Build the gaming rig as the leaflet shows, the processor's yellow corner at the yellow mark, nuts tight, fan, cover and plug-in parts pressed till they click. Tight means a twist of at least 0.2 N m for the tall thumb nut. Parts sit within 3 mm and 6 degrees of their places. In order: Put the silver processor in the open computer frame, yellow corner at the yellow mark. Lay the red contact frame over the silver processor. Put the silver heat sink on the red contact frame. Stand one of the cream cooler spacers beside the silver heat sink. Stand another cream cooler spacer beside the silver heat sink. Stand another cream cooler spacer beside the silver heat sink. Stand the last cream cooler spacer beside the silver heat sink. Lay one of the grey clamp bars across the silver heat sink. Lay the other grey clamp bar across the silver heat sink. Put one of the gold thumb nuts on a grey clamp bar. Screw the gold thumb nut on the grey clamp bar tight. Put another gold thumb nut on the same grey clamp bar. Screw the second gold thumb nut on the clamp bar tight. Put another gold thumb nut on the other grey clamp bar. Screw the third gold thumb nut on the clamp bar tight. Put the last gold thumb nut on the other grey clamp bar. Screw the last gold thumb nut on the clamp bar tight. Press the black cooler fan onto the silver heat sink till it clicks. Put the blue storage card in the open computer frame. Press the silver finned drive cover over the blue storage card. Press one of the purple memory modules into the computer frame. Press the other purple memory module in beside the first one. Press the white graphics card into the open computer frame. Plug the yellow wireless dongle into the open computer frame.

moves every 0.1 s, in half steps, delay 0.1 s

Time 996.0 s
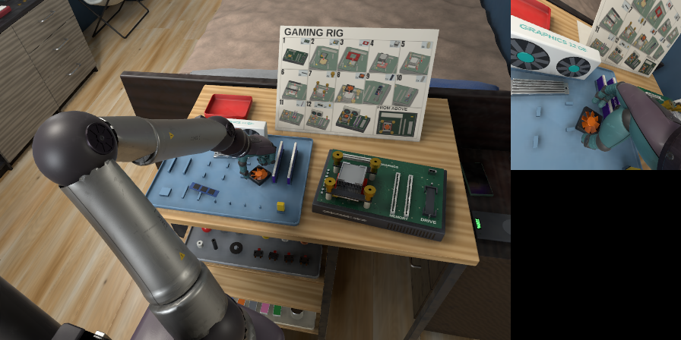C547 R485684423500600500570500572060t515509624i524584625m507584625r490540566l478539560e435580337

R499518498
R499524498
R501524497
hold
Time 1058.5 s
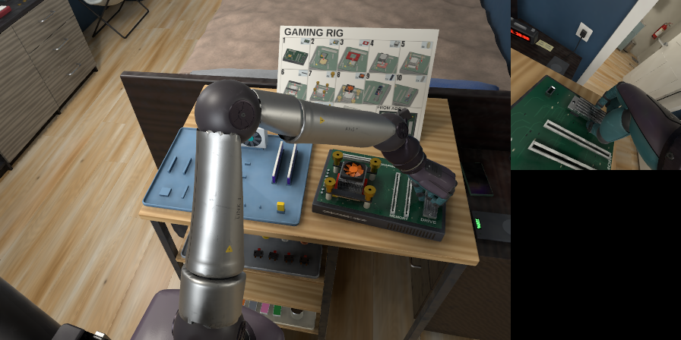C547 R585679385507600502594494467009t516532624i515568625m506545563r490543556l478541551e482588361

hold
hold
R502494496
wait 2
Rt502523491i504475491
R502492496t500501500i500499500
R502482496t500498500i500503500
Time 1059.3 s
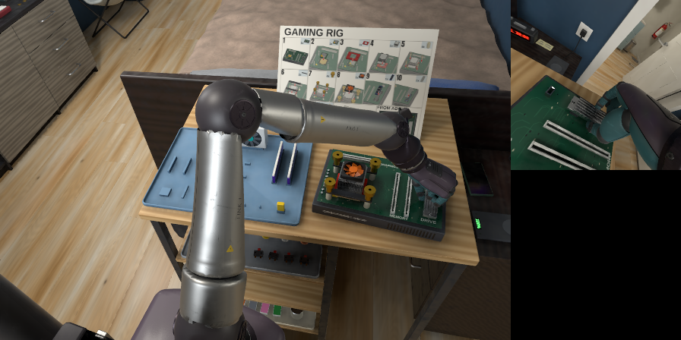C547 R586678385506600502594495467010t516532624i515568625m506545563r490543556l478541551e482588361

R501474497t500497500i500505500
R501470497t500489499i500510500m500499503r500499502l500499501
R499476498t499488499i500507500m500499507r500497503l501497503
R500484500t499491500i500502500m500498507r500499505l501498505
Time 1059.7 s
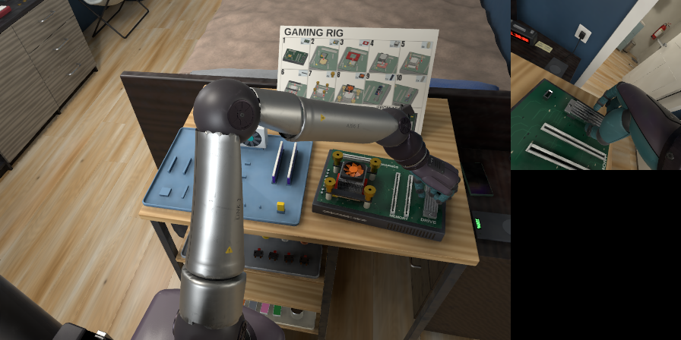C547 R586675385507600502594494467018t516526624i515573625m506545563r490543556l478541551e481587359

R500492500t499497500m500499507r500499503
Rt499501501m500500505r500500502
Rr500499505l500500502
hold
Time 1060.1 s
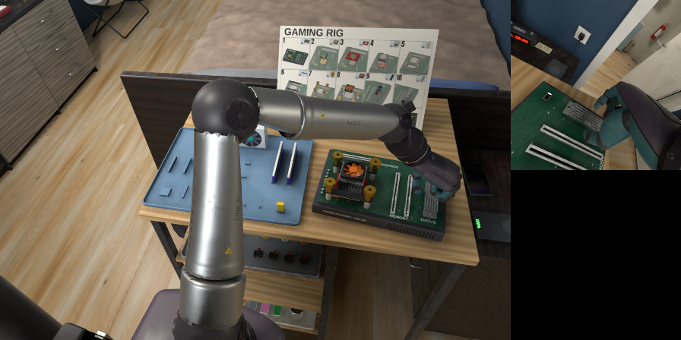C547 R586673385507600502594494467027t515517624i515575625m506543572r490541561l479539556e481586359

Rl500500502
Rr500500502l500500502
Rr500500501
R497500499m500500501
hold
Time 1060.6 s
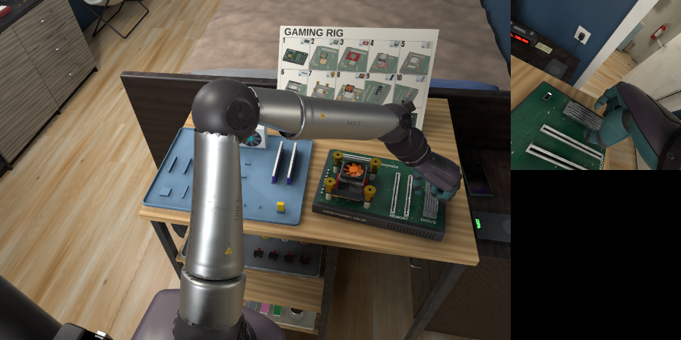C547 R586673385507600502594494467026t515518625i515575625m506543574r490540566l478539559e481586359

hold
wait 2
Rt500499500i501501501
Rt500493501i501509502m499501511
Rt500482501i504517501m498511532
